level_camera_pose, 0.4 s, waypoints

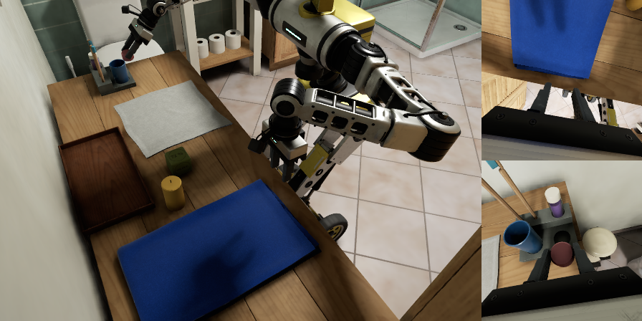R -444 718 1250, -62 71 -33, -47 0 88, 42. L 89 636 568, 0 100 0, -48 0 88, 40. Base. Camera 794, -1 73 69, 100 1 0
R389679563438571467453500588042 L522659392500600500452500588040 B500500500

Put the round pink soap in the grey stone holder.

R379681557438571467453500588033
